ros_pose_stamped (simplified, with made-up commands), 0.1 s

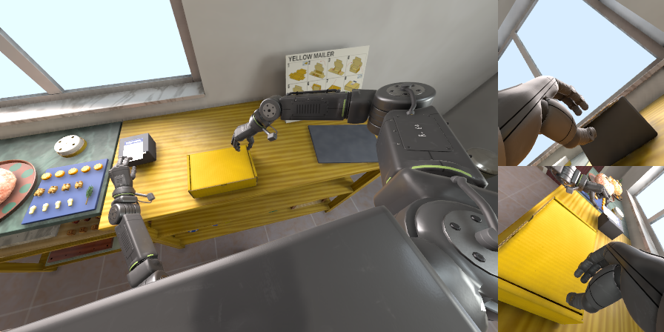R 509 -117 118, 0 0 -100, 24 97 0, 23, tips 12 22 104, 18 58 105, 4 57 105, -11 58 102, -23 60 92. L 591 320 79, 88 1 -47, -47 -1 -88, 26, tips 12 -20 104, 20 -59 105, 5 -59 105, -8 -34 56, -18 -33 50. Base. Head -17 58. Camera 119 -20 632, 50 -15 -85, -29 -96 0
right_pose: {position: {x: 0.5089, y: -0.1167, z: 0.1177}, orientation: {x: -0.121, y: -0.993, z: -0.001, w: 0.002}}
right_gripper: {position: 0.0234}
right_thumb: {thumb_x: 0.0122, thumb_y: 0.0215, thumb_z: 0.1044}
right_index: {index_x: 0.0177, index_y: 0.0578, index_z: 0.1052}
right_middle: {middle_x: 0.0035, middle_y: 0.0573, middle_z: 0.1052}
right_ring: {ring_x: -0.0107, ring_y: 0.0577, ring_z: 0.1025}
right_little: {little_x: -0.0231, little_y: 0.0597, little_z: 0.0918}
left_pose: {position: {x: 0.5912, y: 0.3205, z: 0.0793}, orientation: {x: -0.610, y: 0.601, z: -0.362, w: 0.367}}
left_gripper: {position: 0.0264}
left_thumb: {thumb_x: 0.0123, thumb_y: -0.0200, thumb_z: 0.1042}
left_index: {index_x: 0.0196, index_y: -0.0589, index_z: 0.1051}
left_middle: {middle_x: 0.0053, middle_y: -0.0591, middle_z: 0.1055}
left_ring: {ring_x: -0.0082, ring_y: -0.0336, ring_z: 0.0555}
left_little: {little_x: -0.0180, little_y: -0.0327, little_z: 0.0501}
base: {forward: 0.0000, left: 0.0000, turn_left: 0.000}
head: {pan: -0.296, tilt: 1.013}

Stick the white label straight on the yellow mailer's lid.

right_gripper: {position: 0.0238}
right_thumb: {thumb_x: 0.0122, thumb_y: 0.0212, thumb_z: 0.1045}
right_index: {index_x: 0.0177, index_y: 0.0580, index_z: 0.1052}
right_middle: {middle_x: 0.0035, middle_y: 0.0566, middle_z: 0.1045}
right_little: {little_x: -0.0231, little_y: 0.0599, little_z: 0.0917}
left_pose: {position: {x: 0.6113, y: 0.3202, z: 0.0780}, orientation: {x: -0.610, y: 0.601, z: -0.362, w: 0.367}}
left_gripper: {position: 0.0267}
left_thumb: {thumb_x: 0.0124, thumb_y: -0.0198, thumb_z: 0.1042}
left_index: {index_x: 0.0196, index_y: -0.0591, index_z: 0.1052}
left_middle: {middle_x: 0.0054, middle_y: -0.0590, middle_z: 0.1051}
left_ring: {ring_x: -0.0083, ring_y: -0.0335, ring_z: 0.0554}
left_little: {little_x: -0.0177, little_y: -0.0326, little_z: 0.0499}
base: {forward: 0.0000, left: -0.0001, turn_left: 0.000}
head: {pan: -0.298, tilt: 1.011}
